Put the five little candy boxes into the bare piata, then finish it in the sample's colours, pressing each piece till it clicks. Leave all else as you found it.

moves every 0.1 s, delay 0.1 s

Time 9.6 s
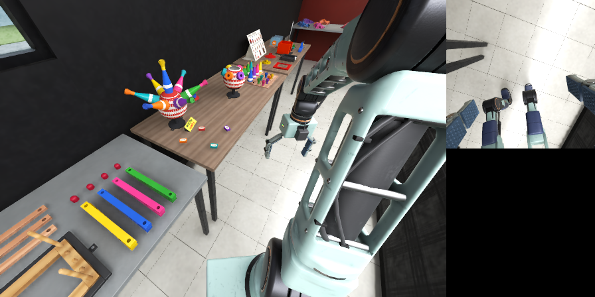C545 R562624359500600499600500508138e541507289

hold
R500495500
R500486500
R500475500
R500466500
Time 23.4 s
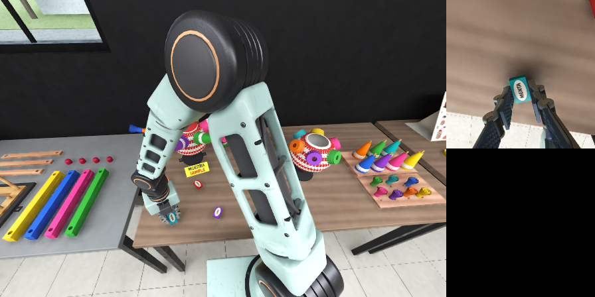C545 R452658315500600500587500550027e503516298

R545477518
R547479519
R547481519
R547481520500501499500
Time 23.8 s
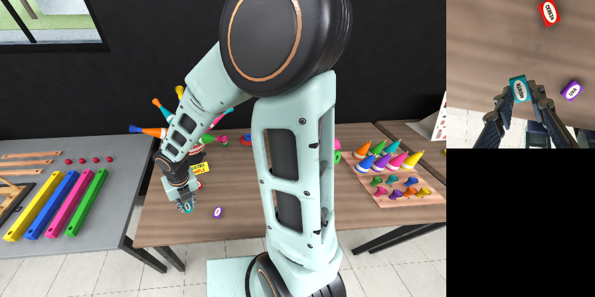C545 R472648323499600500587501550027e519509291

R547481521
R547481521
R547480521
R547479522
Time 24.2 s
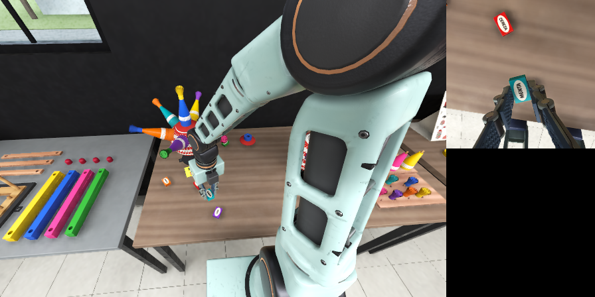C545 R495638333499600500587501549027e527505281

R545479522
R545479523
R546478524
R544478523
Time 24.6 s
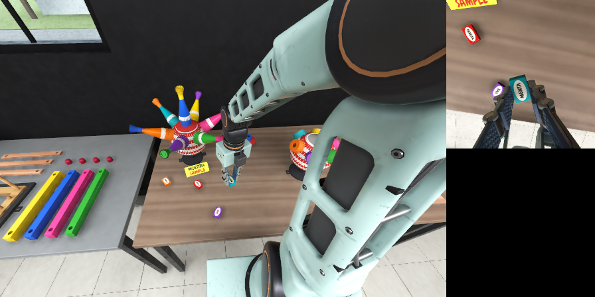C545 R513630341499600500587501549027e531504276

R544477523
R545477523
R545478523
R544478521
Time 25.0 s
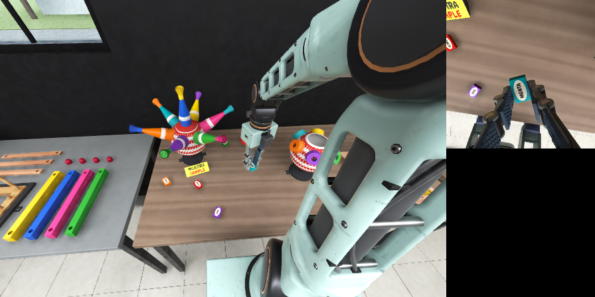C545 R532620351499600500587501549027e535504277

R545478520501501499500
R546479520
R547480519
R547481518500500499500
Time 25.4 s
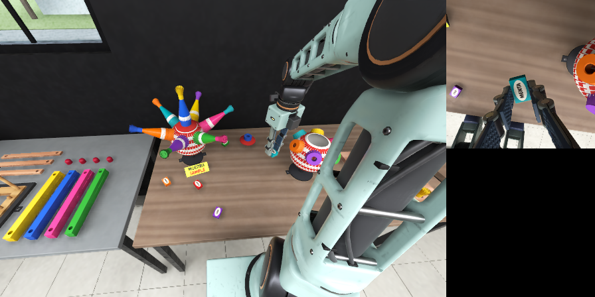C545 R555609361499600500587501548027e540505282

R547482516
R548483516
R550485516
R551487515
